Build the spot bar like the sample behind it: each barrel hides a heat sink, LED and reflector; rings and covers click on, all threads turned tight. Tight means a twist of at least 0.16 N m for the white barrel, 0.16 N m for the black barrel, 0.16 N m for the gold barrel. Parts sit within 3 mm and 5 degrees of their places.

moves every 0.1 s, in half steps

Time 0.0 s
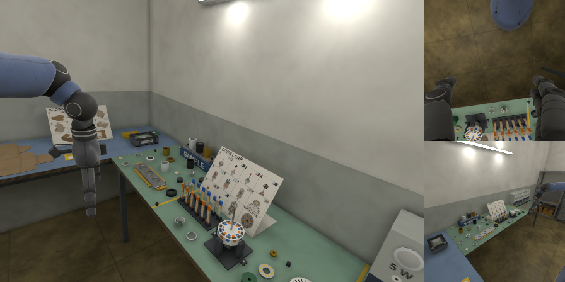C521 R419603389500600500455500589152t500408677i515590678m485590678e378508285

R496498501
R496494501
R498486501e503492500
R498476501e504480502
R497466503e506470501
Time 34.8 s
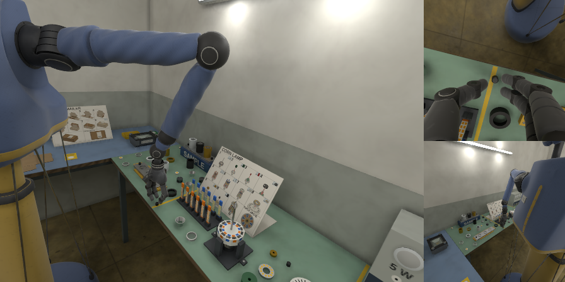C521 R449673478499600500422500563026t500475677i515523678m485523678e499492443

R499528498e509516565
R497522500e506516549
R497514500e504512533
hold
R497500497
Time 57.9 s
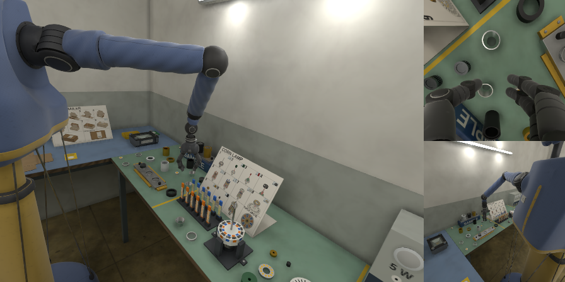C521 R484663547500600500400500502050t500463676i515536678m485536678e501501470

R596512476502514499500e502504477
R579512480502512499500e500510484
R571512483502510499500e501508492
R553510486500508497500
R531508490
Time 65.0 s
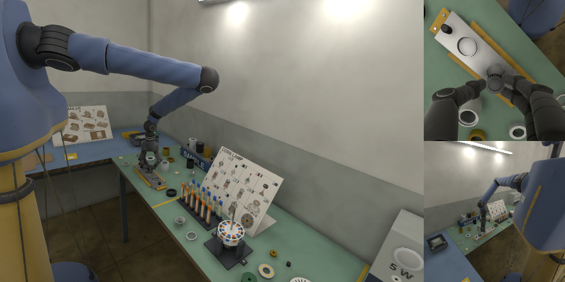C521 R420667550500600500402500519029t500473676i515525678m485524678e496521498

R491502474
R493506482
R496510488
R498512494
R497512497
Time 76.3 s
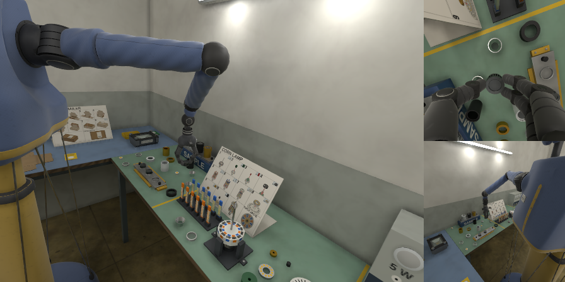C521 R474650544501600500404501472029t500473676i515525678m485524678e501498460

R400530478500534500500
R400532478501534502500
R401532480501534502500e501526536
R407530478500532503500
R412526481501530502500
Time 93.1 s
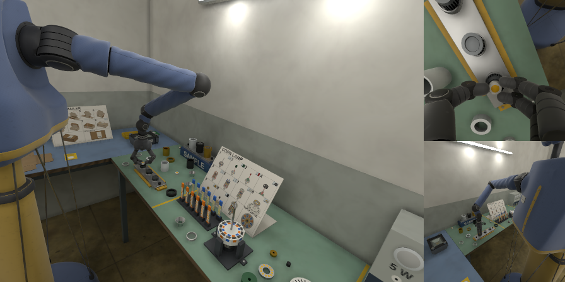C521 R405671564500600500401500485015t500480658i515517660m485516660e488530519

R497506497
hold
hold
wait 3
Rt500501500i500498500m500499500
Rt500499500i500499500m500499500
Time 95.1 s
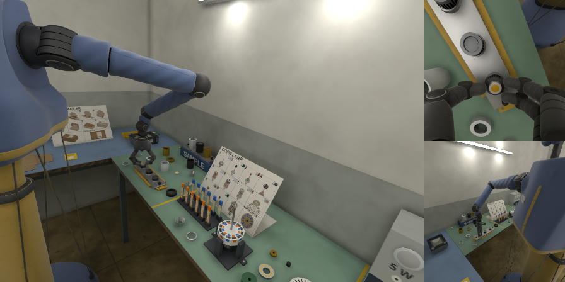C521 R405672564500600500401500485027t500474658i515525660m485524660e488530519

hold
R504482499
R513466497502498499500t500497500i500503500m500505501e512474483
R539458494500496500500m500503500
R566458493500492500500t500497500
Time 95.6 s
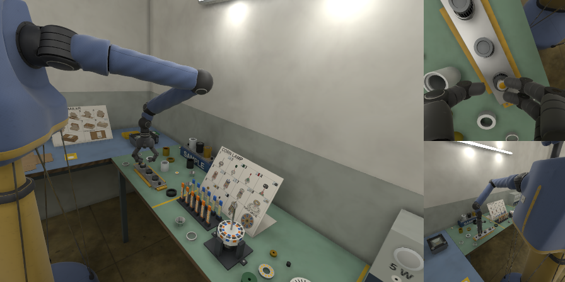C521 R412666564500600500402500482033t500472659i515527660m485528661e490525515

R591464491500490500500
R602468489500490500500
R608478490500490500500
R606486491500488500500
R602496489500488500500
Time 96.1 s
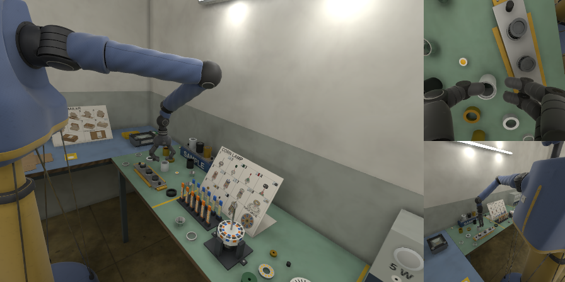C521 R440660562499600500404499472034t500471658i515528660m485528660e498515493

R594504488499490498500
R581522491500492497500
R567538494502494499500
R552548494502494499500
R540546496
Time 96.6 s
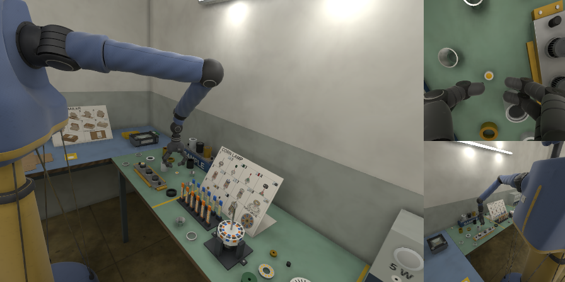C521 R459669560500600500406500465034t500471658i515528660m485528660e499512486

R527540496502498499500
R517530496502498499500
R506520498
R500512497
hold
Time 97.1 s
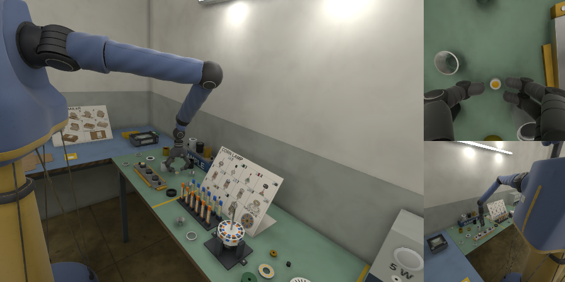C521 R463677560500600500407500464034t500471658i515528660m485528660e499515488

hold
R499498498
R499498498
hold
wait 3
R497506500
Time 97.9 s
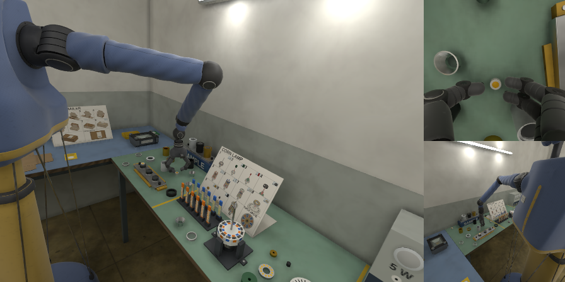C521 R463677560500600500407500464034t500471658i515528660m485528660e499515489

R494516502
R494520502
R497518500
R499512498
R499506496
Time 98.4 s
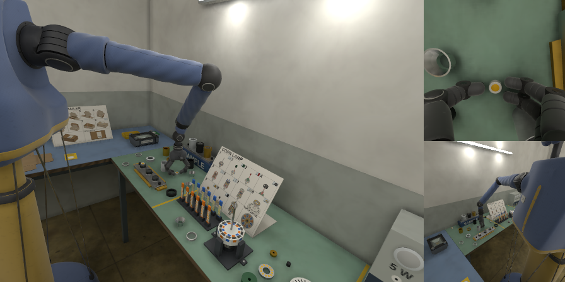C521 R462682561500600500407500464034t500471658i515528660m485528660e498517492

hold
R499498498
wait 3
Rt500506500i500495500m500495500
hold
Rt500505500i500495500m500495500
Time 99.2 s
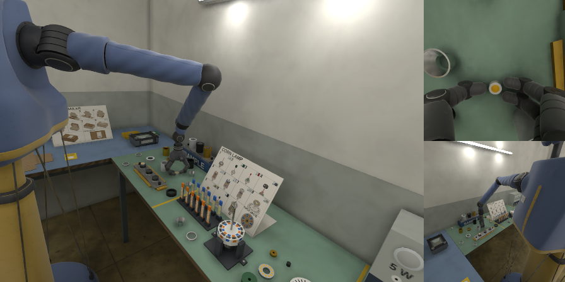C521 R462683561500600500407500464027t500475659i515524660m485524660e498518492

Rt500503500i500495500m500495500
Ri500495500m500495500
Rt500502500i500495500m500495500
Rt500503500i500495500m500495500
Rt500504500i500495500m500495500
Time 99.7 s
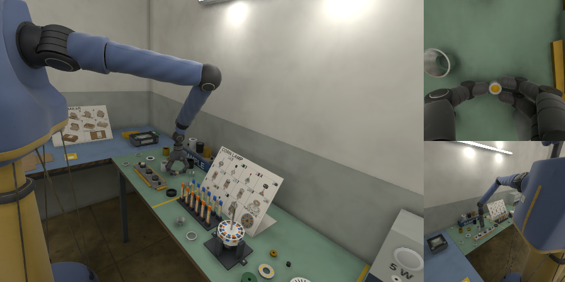C521 R462683561500600500407500464016t500479659i515518660m485517660e498518492

Rt500499500i500501500m500495500
Rt500501499i500499499m500499499
Rt500503498i500497498m500499498
Rt500502499i500498499m500500499
Rt500503499i500497499m500498499
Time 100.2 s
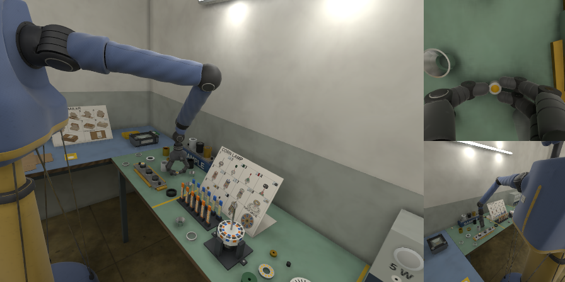C521 R462683561500600500407500464015t500479658i515517660m485516660e498518492

hold
hold
R497488497
R497480497
R493470498
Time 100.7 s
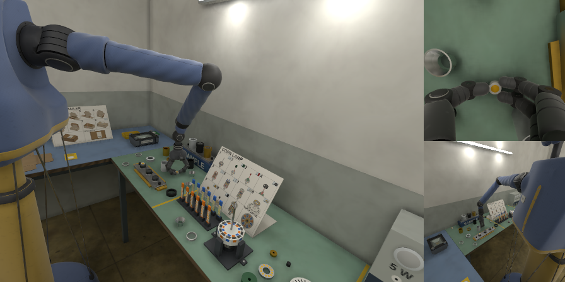C521 R462681561500600500407500464015t500479659i515517660m485516660e498517491

R486460496500502500500
R471442493500506500500
R457428491500510500500
R446430490500514500500
R437444489498514501500t500503499i500496499
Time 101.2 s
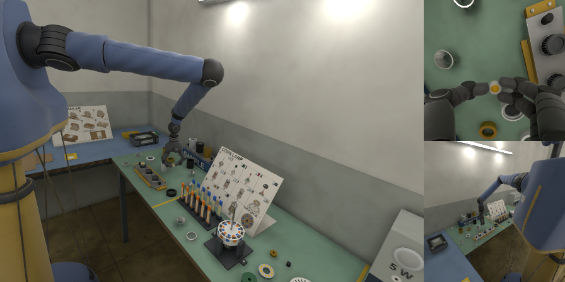C521 R454666559500600501404501471015t500479659i515517660m485516660e500512485

R421470485498518501500
R406492483500522500500
R404508483500522500500e491524546
R409514483498520501500e489522553
R426514488500518500500e490522544
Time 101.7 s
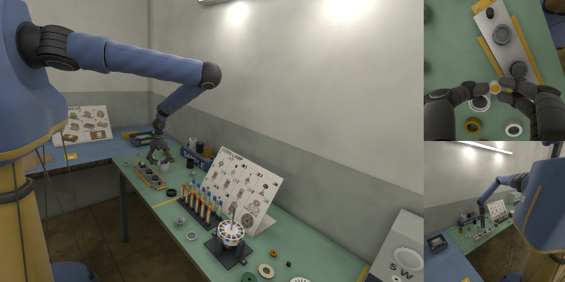C521 R431664555500600500401500489014t500479659i515517661m485516660e498516494

R440514487500514500500e491520536
R454512488498510501500e493518526
R467508494498506501500
R482508494500504500500
R492508496
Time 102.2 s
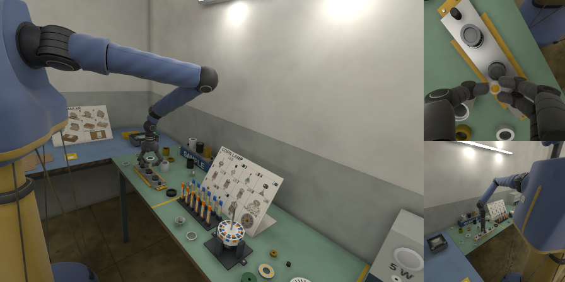C521 R420668553500600500400500498014t500479659i515517661m485516660e495521502

hold
R497500500
hold
hold
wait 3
R497498487498500501500
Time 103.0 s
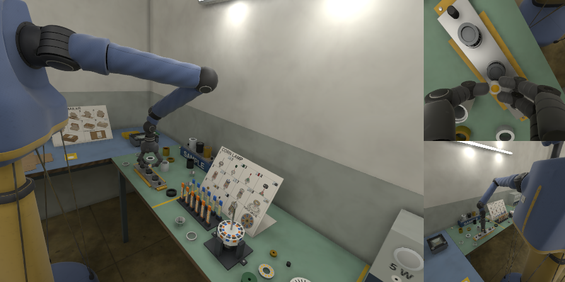C521 R420669553500600500400500498014t500479659i515517661m485516660e495521502

R498498476495500504500
R499500473495500504500
R498502476498500504500
R499506483
R498508488
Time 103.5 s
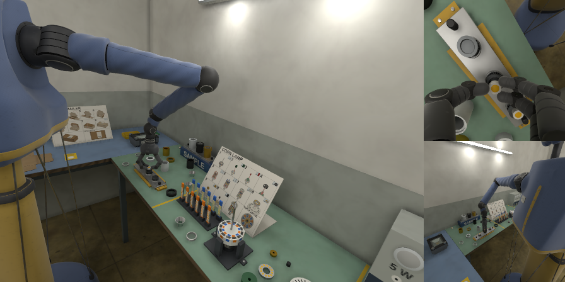C521 R420670547497600497400497498014t500479659i515517661m485516660e496520499

R498508494i500496497
R500506497
R499502498
hold
hold
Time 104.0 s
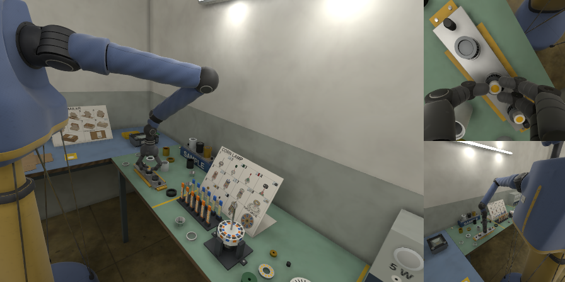C521 R420672547497600497400497498014t500479659i515517660m485516660e496521500

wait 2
Rt500501500i500498499m500499500
Rt500501500i500499500m500499500
Rt500498500i500502500m500502500
Rt500497500i500503500m500503500
Rt500496500i500504500m500504500
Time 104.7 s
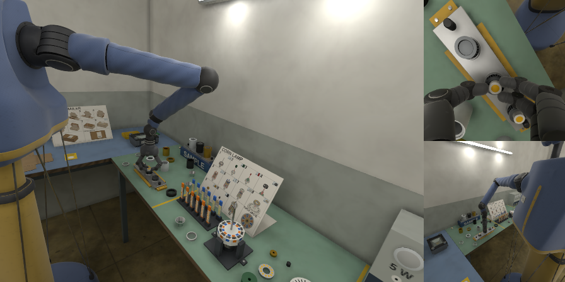C521 R420672547497600497400497498018t500478659i515518660m485518660e496521500

Rt500495500i500506500m500507500
hold
Rt500497500
Rt500501500m500501500
hold
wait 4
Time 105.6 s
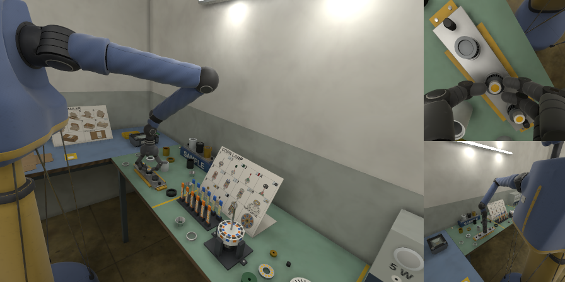C521 R420672547497600497400497498027t500475659i515524661m485524660e496521500

R500482503
R503466513499502498500t500496500i500503500m500503500
R510460538499506498500
R515462563502510499500t500497500m500503500
R522464585502514499500
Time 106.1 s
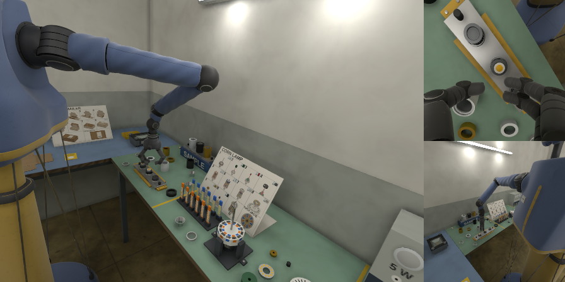C521 R423664557498600498400498504033t500471659i515527661m485527660e496519500

R526466595502514499500
R528470601503516497500e491496536
R528474601503516497500
R528476604503516497500
R528478601503516497500
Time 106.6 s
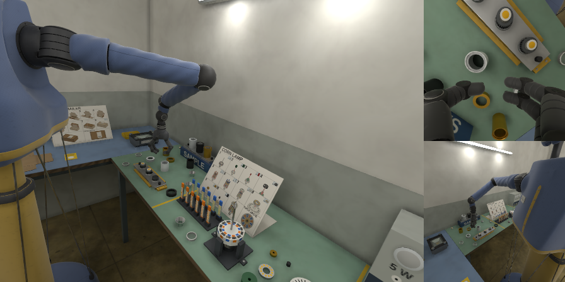C521 R430657585498600500402498519034t500471659i515527661m485527660e493519510

R528478601503516497500
R528480601503514497500
R528480601503514497500e475504559
R528480601503516495500
R529478603503516495500
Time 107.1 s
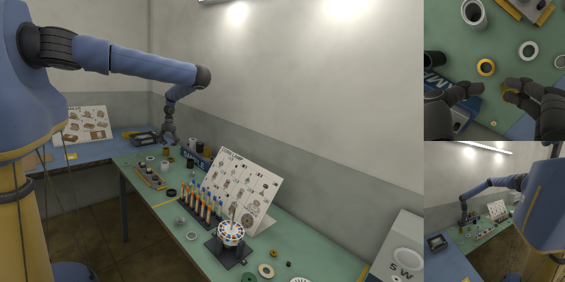C521 R438652614500600502405500533034t500471659i515527661m485527660e487521524

R528480604503516497500
R528484601503516497500
R528488601503516495500e459510570
R527498597503514495500e456510569
R526510595505514496500e451516573
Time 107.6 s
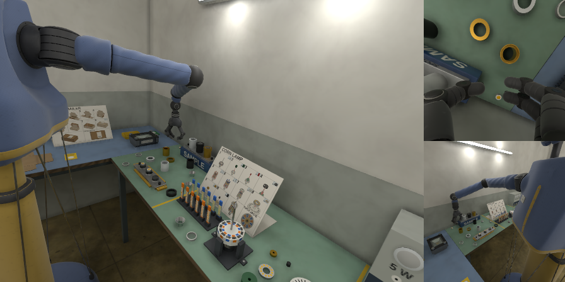C521 R446651642502600503411501546034t500471659i515527661m485527660e477523541

R524532584503512497500
R521548576502512496500
R519562567503510495500
R516568561505510496500
R515562550503508497500
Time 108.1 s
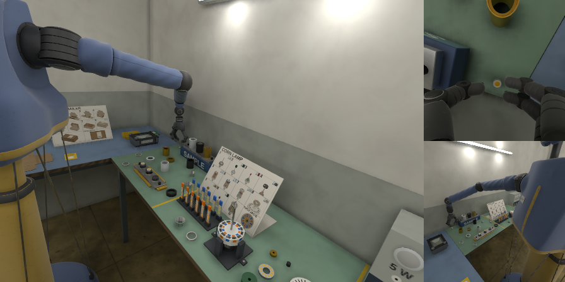C521 R452666662504600503417501555034t500471659i515527661m485527660e462532558

R510550538502506496500
R506536526
R504528515503502497500
R501520504
R502514499
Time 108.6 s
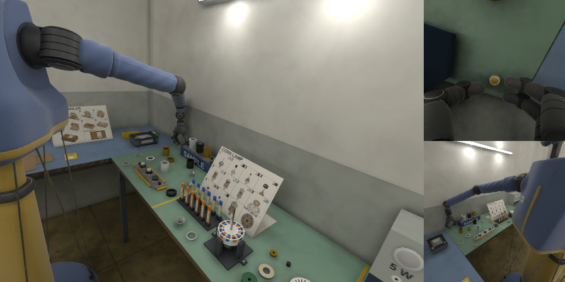C521 R453675668505600504418502557034t500471659i515527661m485527660e453539565

R497506497
hold
hold
hold
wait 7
R498504494
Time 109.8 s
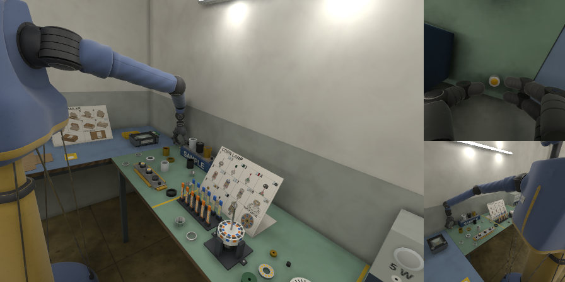C521 R453676668505600504418502557034t500471659i515527661m485527660e452540565

R500514490
R499520493
R499518496
R497512497
R497508497
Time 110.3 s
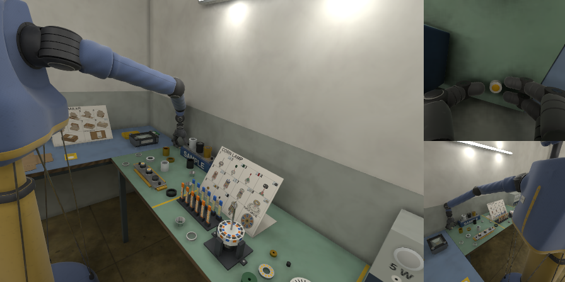C521 R453681667505600504418502557034t500471659i515527661m485527660e451543565

hold
hold
Ri500501500
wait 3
Rt500505500i500496500m500495499
hold
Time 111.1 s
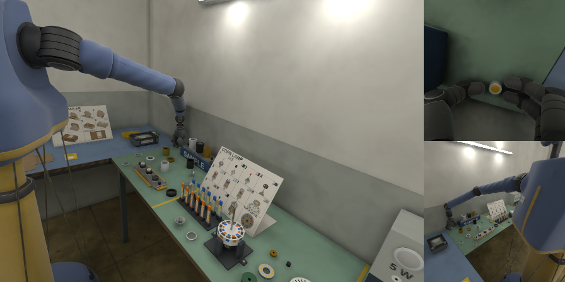C521 R453682667505600504418502557032t500472659i515527660m485527660e451543566

Rt500505500i500495500m500495500
Rt500503500i500495500m500495500
Rt500502500i500495500m500495500
Rt500502500i500495500m500495500
Rt500503500i500495500m500495500
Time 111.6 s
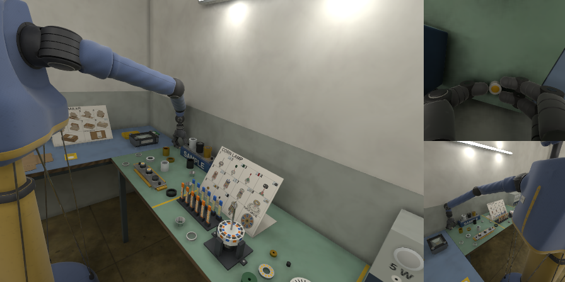C521 R453682667505600504418502557019t500477659i515519660m485519660e451543566

Rt500504500i500495500m500495500
Rt500499500i500495500m500501500
Rt500500499i500501500m500499499
Rt500502498i500499499m500498499
Ri500500499
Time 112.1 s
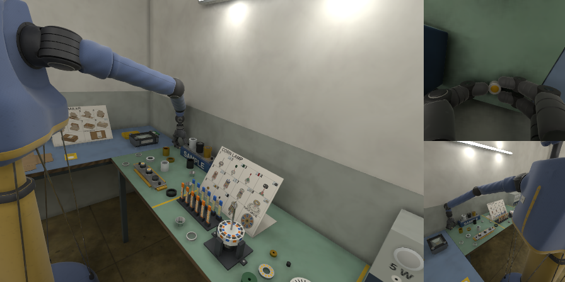C521 R453682667505600504418502557016t500478658i515516660m485517660e451543566

hold
Ri500499500
hold
Rm500498499
Rt500502500
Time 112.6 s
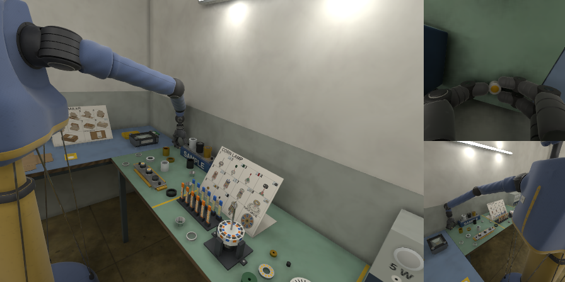C521 R453682667505600504418502557015t500479658i515516660m485517660e451543566

Ri500498499m500497499
R499488498
R497478497
R497466493e503484503
R496456485t500503499
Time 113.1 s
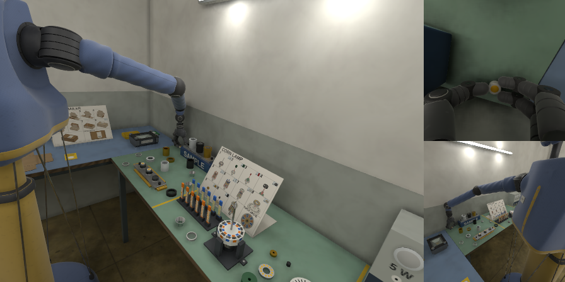C521 R453679666505600504418502557015t500479659i515516660m485516660e453541565

R496436473500498500500
R495420455500496500500
R492412442500494500500
R488410435498494501500i500497499
R486414429498494501500
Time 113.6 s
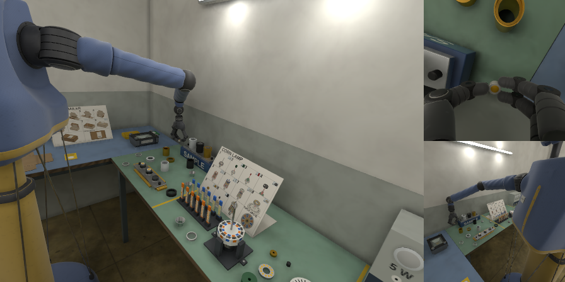C521 R452659655506600505416502554015t500479659i515516660m485516660e469528551

R485422422498494501500e552460440
R484438410498492501500e549466437
R483454403498492501500e547474431
R484478395497490503500
R481494391497490503500
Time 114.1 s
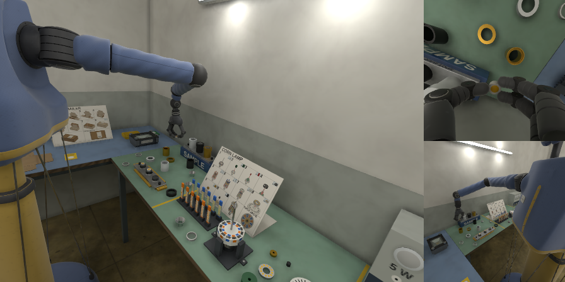C521 R449644631505600506412502548014t500479659i515515660m485516660e484519531

R481508391497490500500
R481518391497490500500
R483522393498490501500
R483522393498490501500
R483522393498490501500
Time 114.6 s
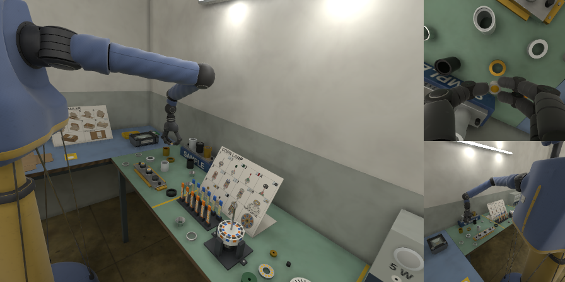C521 R445649602506600506408503539014t500479659i515515660m485516660e492518512

R481522394500490503500
R483522393498492501500
R484522395498492501500
R482522396498490501500
R482522396498490501500
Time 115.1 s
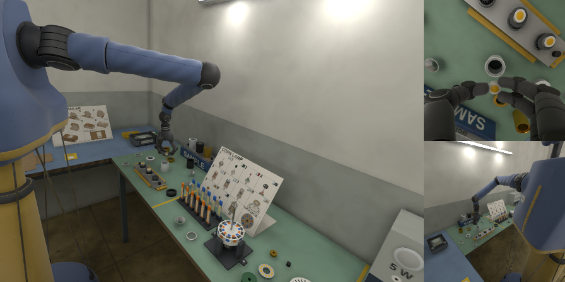C521 R441656574504600506405502531014t500479659i515515660m485516660e497515496

R483522393500490500500
R484522395501490502500
R483520400500492503500
R484518407498492501500
R487518420500492500500
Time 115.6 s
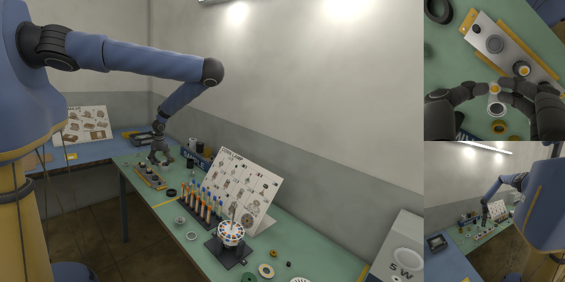C521 R437663547504600506403502523014t500479659i515515660m485516660e500511483

R488514438500494500500
R492512452
R494510467498498501500
R496510480
R498508491
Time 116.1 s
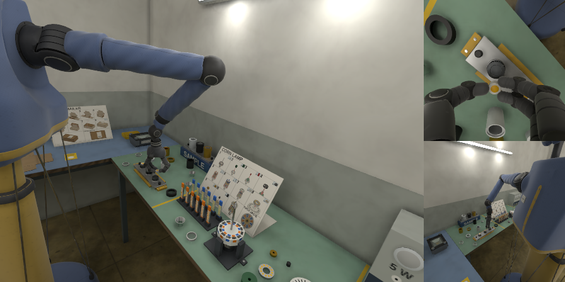C521 R435667535503600506402502520014t500479659i515515660m485516660e500510479

R497504497
hold
hold
hold
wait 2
R500498500
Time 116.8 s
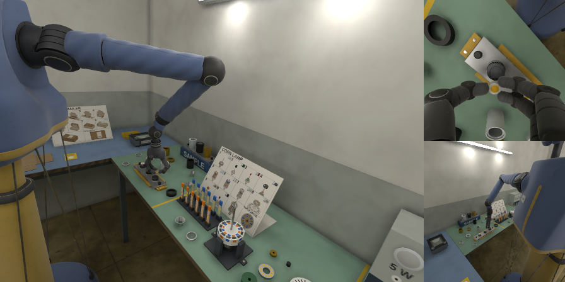C521 R435668535503600506402502520014t500479659i515515660m485516660e500510480

hold
hold
R497496497502498499500
hold
hold
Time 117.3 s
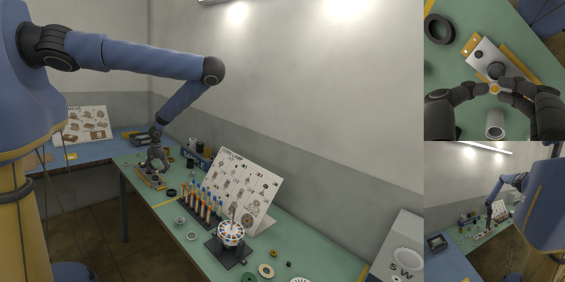C521 R435668535503600506402502519014t500479659i515515660m485516660e500510479

R497498500i500497498
hold
hold
hold
R496498485
R493498475t500502500i500498499
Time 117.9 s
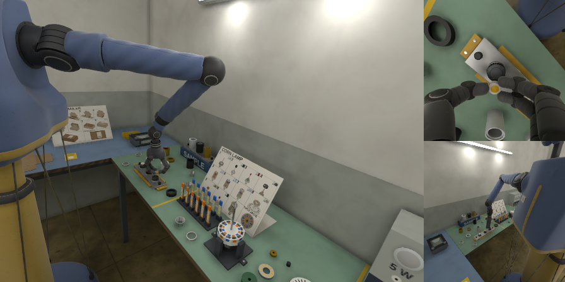C521 R435668533503600506402502519014t500479659i515515660m485516660e500510479

R490502472
R491504474
R493508482t500502499
R495510491
R496510495
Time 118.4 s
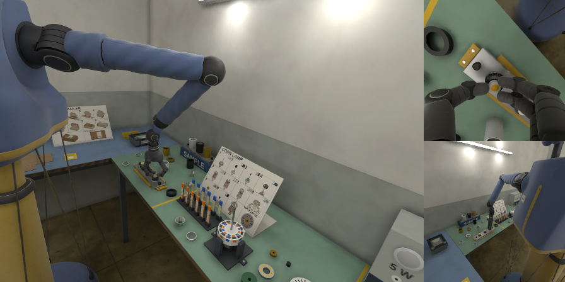C521 R434671529503600506402502519014t500479659i515515660m485516660e501510479

R497506497
hold
R499498498
hold
hold
Ri500498498
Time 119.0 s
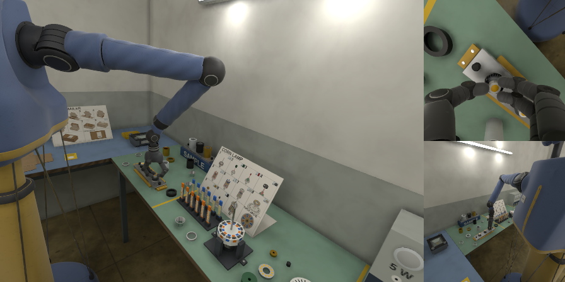C521 R434672529503600506402502519014t500479659i515515660m485516660e500510479

hold
hold
Rt500501500i500499500m500499500
Rt500500501i500500501m500499500
Rt500498500i500501500m500502500
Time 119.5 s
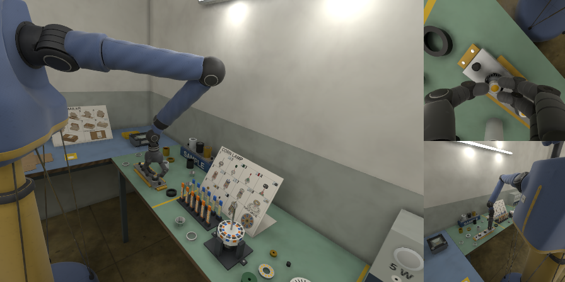C521 R434672529503600506402502519014t500479659i515515660m485516660e500510479

Rt500497500i500503500m500503500
Rt500496500i500504500m500505500
Rt500496500i500507500m500507500
Rt500498499i500506500
hold
